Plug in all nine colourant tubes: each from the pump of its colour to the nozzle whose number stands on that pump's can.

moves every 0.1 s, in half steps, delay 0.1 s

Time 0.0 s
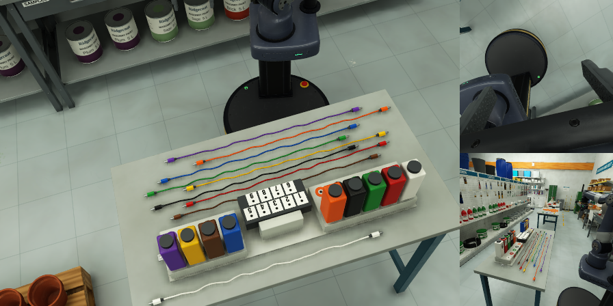C557 R442760564500600500400500501110e508707617

hold
B502498501
B509494505
B518488510
B527482514
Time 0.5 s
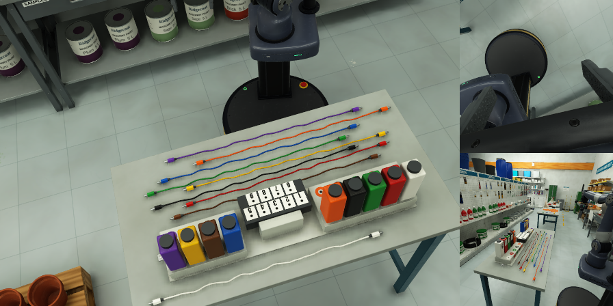C557 R441760560500600499400500499110e506707613

B534477518
B541473522
B548469525
B552467527
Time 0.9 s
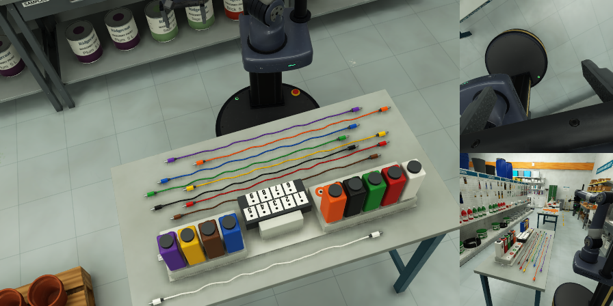C557 R435760538500600499400500493110e496707595

B554465529
B555464530
B555464529
B554465528
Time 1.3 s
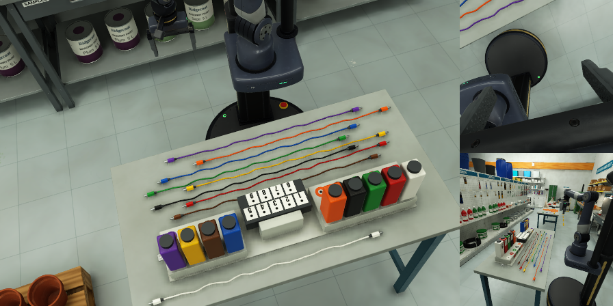C557 R428760507500600499401500484110e484707569

B551468527
B547470526
B540474522
B534477518
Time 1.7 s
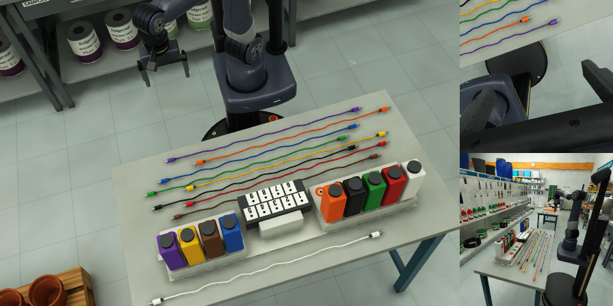C557 R425760480500600500403500477110e476707547

B526482514
B517488509
B508495504
hold
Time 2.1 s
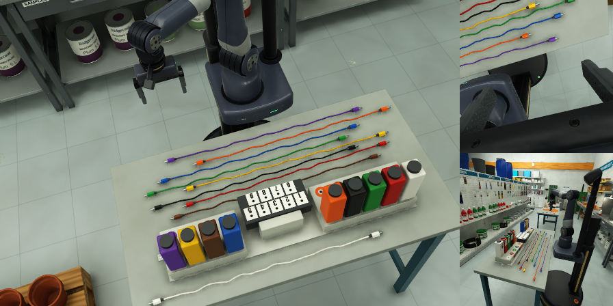C557 R424760469500600500404500474110e473707537

hold
hold
hold
R514494503498500499460
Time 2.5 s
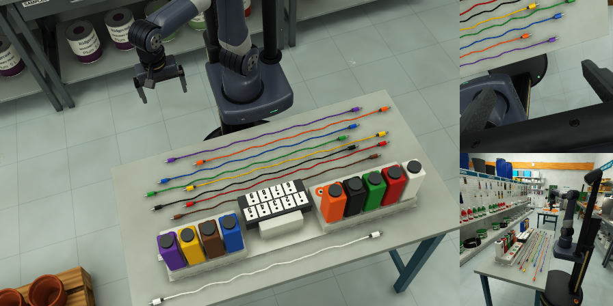C557 R425760469500600499404500474110e474707537

R535484507497502496460
R563470514497504494460
R586460517496504491460
R604452522495504488460
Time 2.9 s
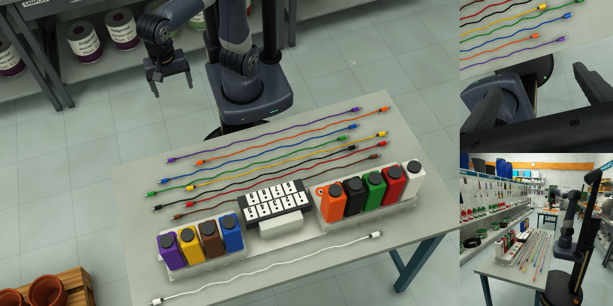C557 R434756471503600497403502475086e477707542

R610448523495506488460
R613446522493506487460
R615446523493504487460
R613446522493504487466
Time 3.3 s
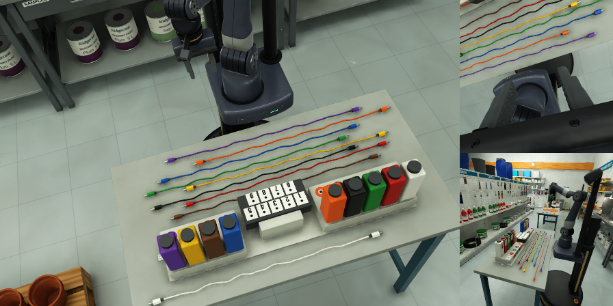C557 R458745477511599492403509479050e482708554

R614446521493506487500
R616446522494506485500
R615448523494506485500
R607450521493506487500
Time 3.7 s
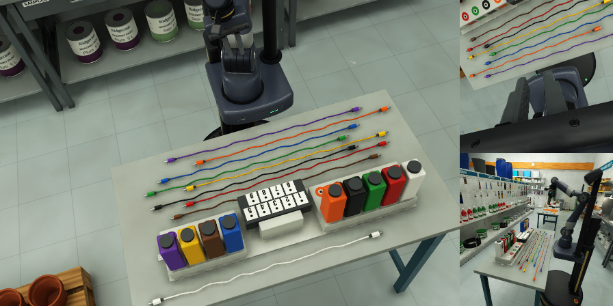C557 R483733482519597487403517482020e480710564

R597454518493504487500
R573466512496502491500
R546478507497502494500
R522490501
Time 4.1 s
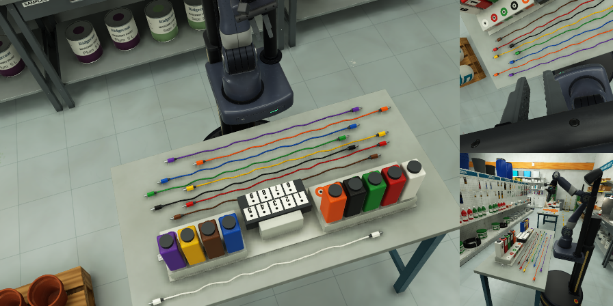C557 R501725486525595483404522484020e472711567

R507496499
R501498498501500498500
R498500499
hold
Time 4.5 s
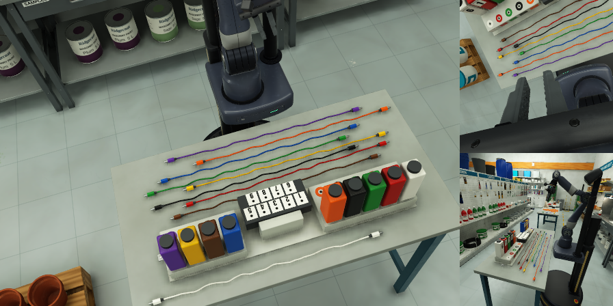C557 R503724486527595482404524485020e471711567

hold
R498506499e500508500
R498520499e500520500
R498532499e500534500
R500542500e500540500
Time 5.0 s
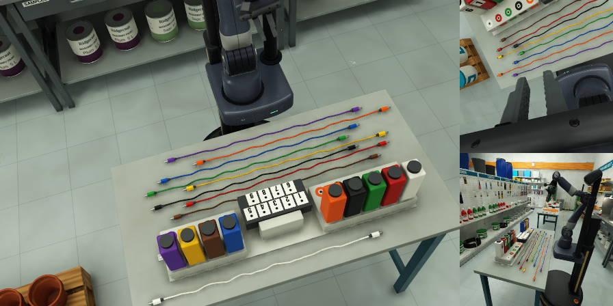C557 R503727486527595482404524485020e471715567

R500552500e500544504
R498552499e500544504
R498544499e500542500
R498538499e501540498
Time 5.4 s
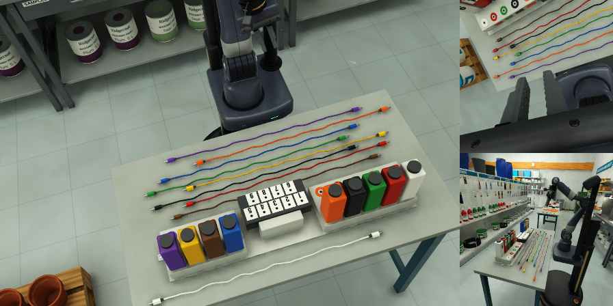C557 R503737486527595482404524485020e471722567

R498540499e501540498
R500540500e501540498
R500540500e500542500
R498540499e500542500
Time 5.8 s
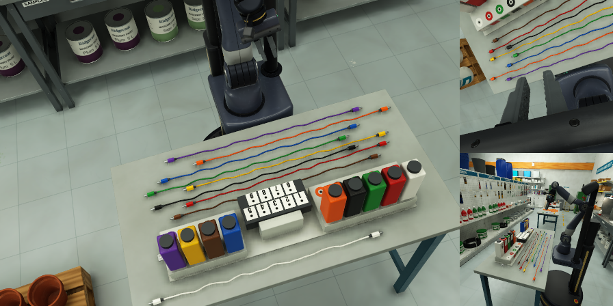C557 R503746486527595483404524485020e471731567

R498542499e500542500
R500540500e500540500
R500536500e501540498
R498526499e502538492
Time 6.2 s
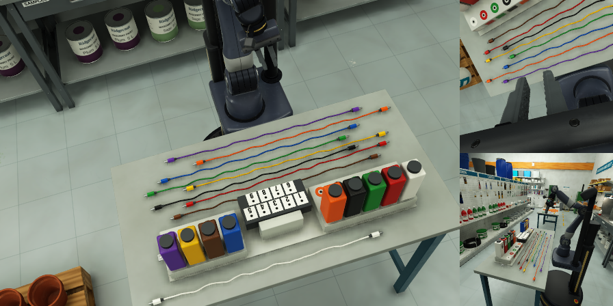C557 R503756486527595482404524485020e471742567

R499512497
hold
hold
hold
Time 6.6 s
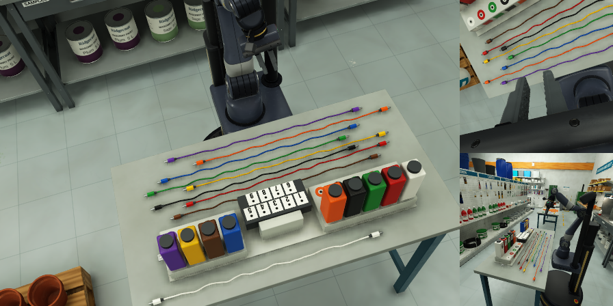C557 R503758486527595482404524484020e471745566

hold
R497508485501506498500
R496516466502512496500
R495528438502522496500
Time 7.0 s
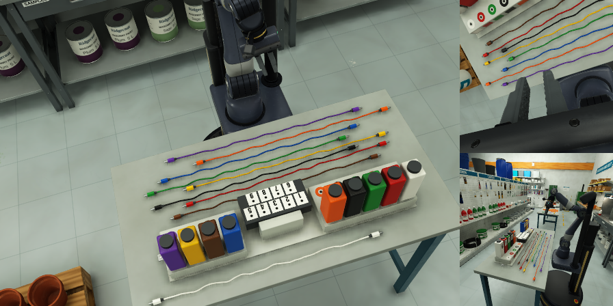C557 R503759484527595482404525487020e471745566

R492538414501532494500
R490546397502540492500
R489550390502542492500
R489552385502544492500
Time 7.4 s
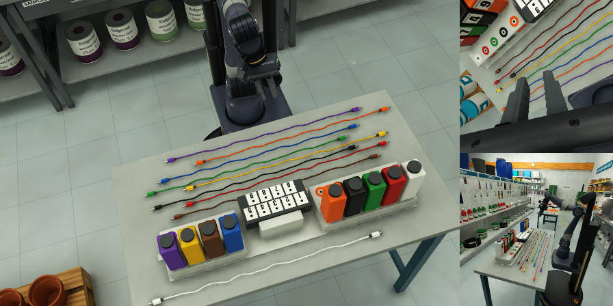C557 R501769462526594477406530516020e475742553

R489550385500544491500
R488548387500544491500
R489550385500544491500
R489550385502544492500
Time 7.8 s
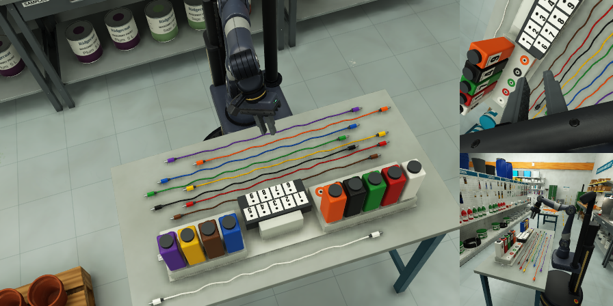C557 R499780437524593470418535545020e477741536

R489550385502544492500
R488550384500544491500
R488550387500544491500
R488548387500544491500
